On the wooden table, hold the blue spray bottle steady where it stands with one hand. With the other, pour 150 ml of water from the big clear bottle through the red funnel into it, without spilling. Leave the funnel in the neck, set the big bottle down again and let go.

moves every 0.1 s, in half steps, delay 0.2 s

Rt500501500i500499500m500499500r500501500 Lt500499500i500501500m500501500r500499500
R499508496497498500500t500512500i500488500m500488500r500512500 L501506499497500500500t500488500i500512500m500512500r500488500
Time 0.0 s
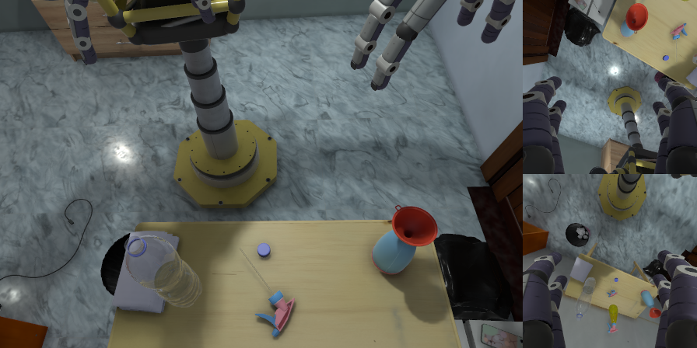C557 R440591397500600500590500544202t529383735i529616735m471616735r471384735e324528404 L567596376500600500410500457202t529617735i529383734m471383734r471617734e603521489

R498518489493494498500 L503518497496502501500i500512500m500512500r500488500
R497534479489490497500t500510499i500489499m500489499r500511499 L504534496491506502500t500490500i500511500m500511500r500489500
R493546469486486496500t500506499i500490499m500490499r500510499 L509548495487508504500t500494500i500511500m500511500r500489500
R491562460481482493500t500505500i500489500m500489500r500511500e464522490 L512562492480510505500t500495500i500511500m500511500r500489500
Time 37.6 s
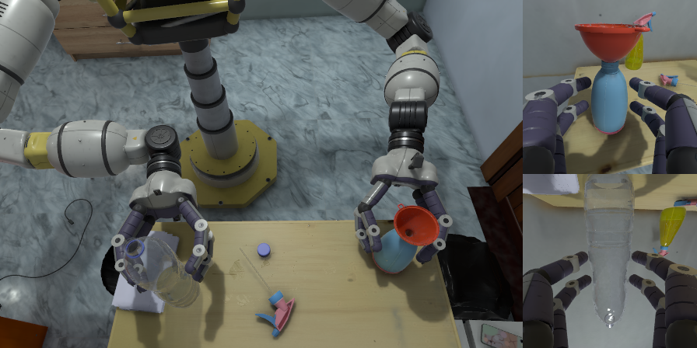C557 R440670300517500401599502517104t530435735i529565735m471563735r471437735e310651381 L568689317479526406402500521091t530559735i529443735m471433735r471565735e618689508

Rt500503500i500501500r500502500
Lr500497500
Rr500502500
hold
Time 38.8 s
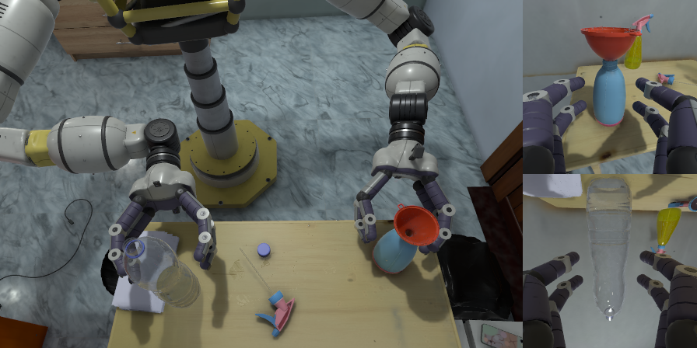C557 R439670307517500402598502517129t530423734i529577735m471577735r471422734e308652382 L570687324480526406402500521108t530567734i529434735m471432735r471567735e620687513

R486478583e500508503 L516456577e510478577
R486472586e504508502 L516448580e488506576
R489468572e510504499 L514452569e488508562
R493470552e513502496 L512458549
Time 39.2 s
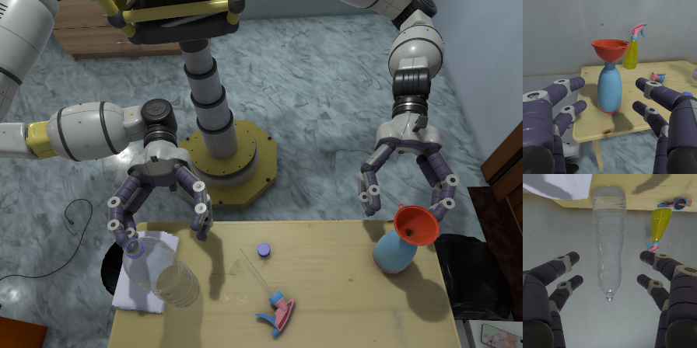C557 R436666324518500402598502518129t530423734i529577735m471577735r471423735e306652382 L573679340479526406402500521108t530567734i529434735m471432735r471567735e624681528

R495474539e514500495 L510466534
R499482525 L506476522
R500492508 L502492509
hold
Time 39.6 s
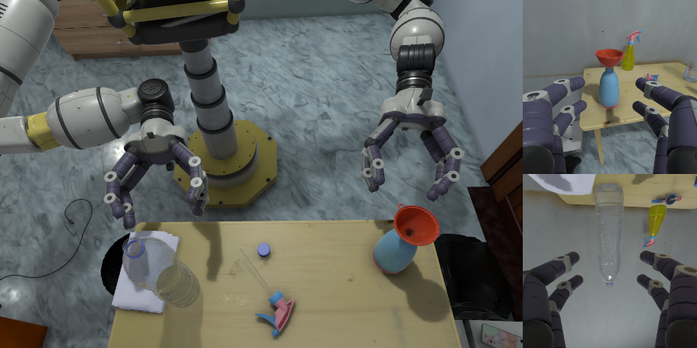C557 R434660334518500402598502518129t530423734i529577735m471577735r471423734e307652382 L575671350479526406402500521108t530567734i529434735m471432735r471567735e623679538

hold
hold
R500500500
hold
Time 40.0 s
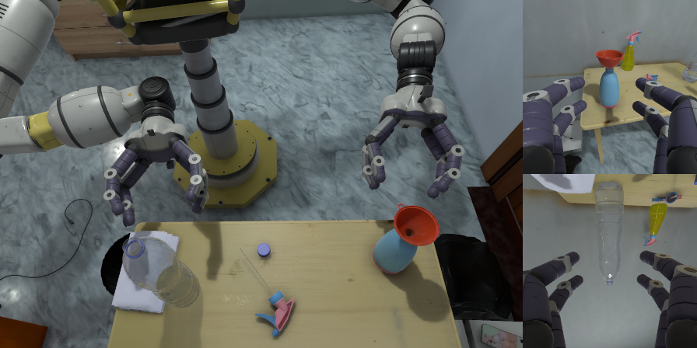C557 R434660335517500401599502517129t530423734i529577735m471577735r471423735e308652382 L575670350479526406402500521108t530567734i529434735m471432735r471567735e624679539

hold
hold
hold
hold
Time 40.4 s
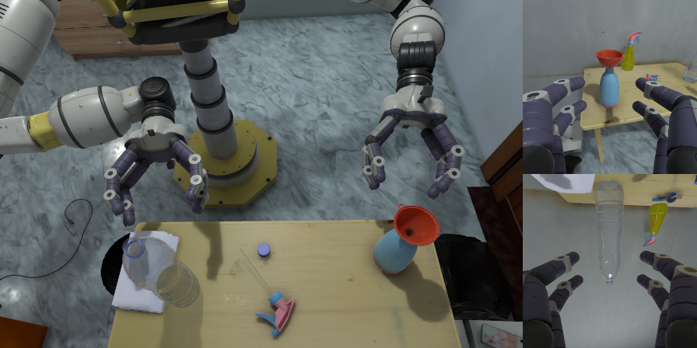C557 R434660335517500401599502517129t530423734i529577735m471577735r471423735e308652382 L575670350479526406402500521108t530567734i529434735m471432735r471567735e624679539

hold
hold
hold
hold
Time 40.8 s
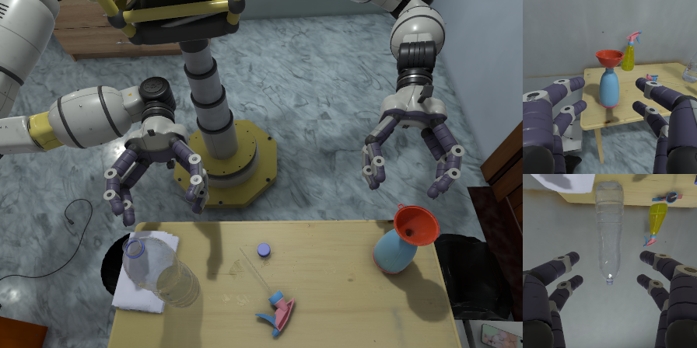C557 R434660335517500401599502517129t530423734i529577735m471577735r471423735e308652382 L575670350479526406402500521108t530567734i529434735m471432735r471567735e624679539

hold
hold
hold
hold
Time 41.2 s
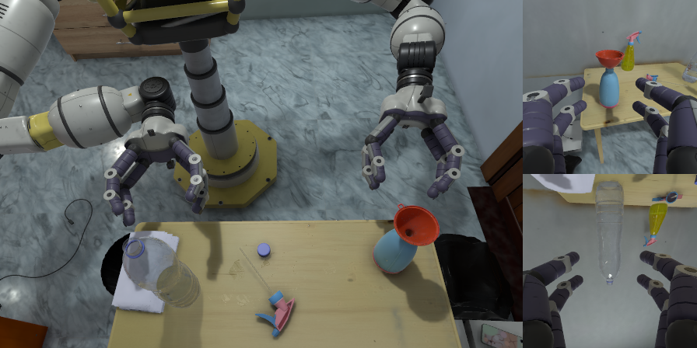C557 R434660335517500401599502517129t530423734i529577735m471577735r471423735e308652382 L575670350479526406402500521108t530567734i529434735m471432735r471567735e624679539

done
